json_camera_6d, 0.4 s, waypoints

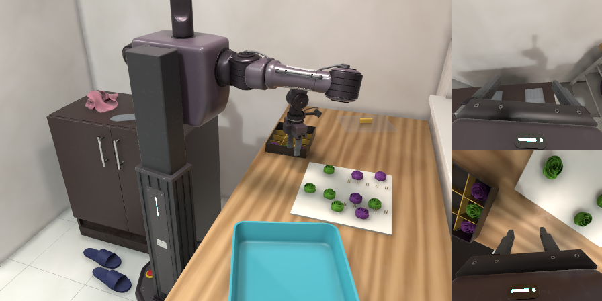R 266 -6 1479, 2 87 48, 28 46 -84, 54. L -163 -398 1932, 24 23 94, 88 35 -31, 110. Base. Camera 809, -2 -88 -48
{"right": {"position": [0.266, -0.006, 1.479], "rotation": [0.960, -0.152, 0.233, 0.278, 0.461, -0.843], "gripper": 0.054}, "left": {"position": [-0.163, -0.398, 1.932], "rotation": [0.403, -0.908, 0.117, 0.884, 0.352, -0.308], "gripper": 0.110}, "base": [0.000, 0.000, 0.000]}

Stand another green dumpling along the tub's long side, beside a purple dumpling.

{"right": {"position": [0.305, 0.075, 1.355], "rotation": [0.987, -0.098, 0.129, 0.160, 0.473, -0.867], "gripper": 0.054}, "left": {"position": [-0.163, -0.398, 1.932], "rotation": [0.402, -0.908, 0.118, 0.884, 0.352, -0.307], "gripper": 0.110}, "base": [0.000, 0.000, 0.000]}
